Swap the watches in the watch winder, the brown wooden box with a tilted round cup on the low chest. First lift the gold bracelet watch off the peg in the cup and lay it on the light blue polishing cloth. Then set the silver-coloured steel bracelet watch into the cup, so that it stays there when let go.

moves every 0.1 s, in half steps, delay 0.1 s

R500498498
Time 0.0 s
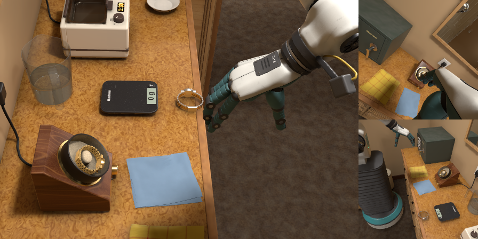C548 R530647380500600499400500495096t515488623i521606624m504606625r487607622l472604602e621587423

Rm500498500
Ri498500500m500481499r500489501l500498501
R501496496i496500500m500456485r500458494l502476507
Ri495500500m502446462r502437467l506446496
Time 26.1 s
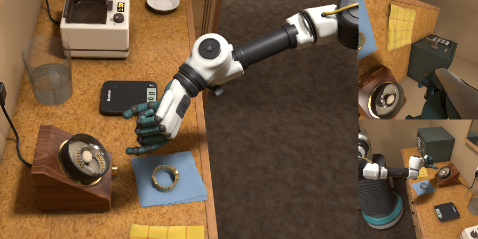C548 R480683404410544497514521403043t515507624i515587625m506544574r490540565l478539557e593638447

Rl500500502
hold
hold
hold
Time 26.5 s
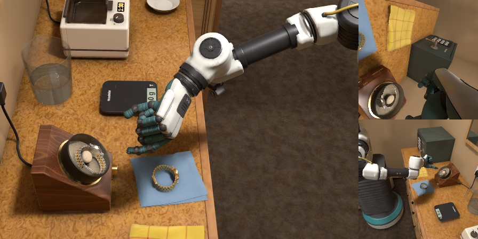C548 R480682404410544497514521403043t515507624i515587625m506544574r490541566l479539559e593638447

hold
hold
hold
hold
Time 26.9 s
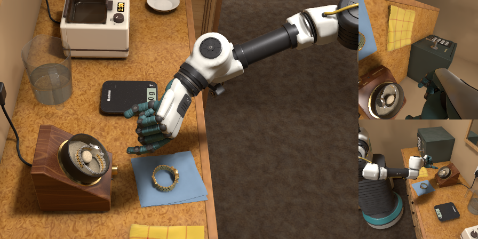C548 R480682404410544497514521403043t515507624i515587625m506544574r490540566l479539559e593638447

hold
hold
hold
hold
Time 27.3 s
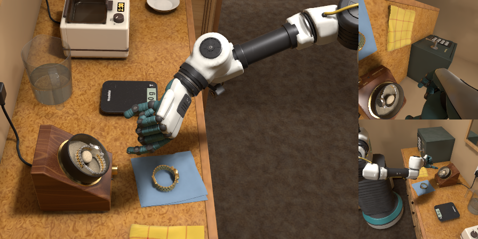C548 R480682404410544497514521403043t515507624i515587625m506544574r490540566l479539559e593638447

done
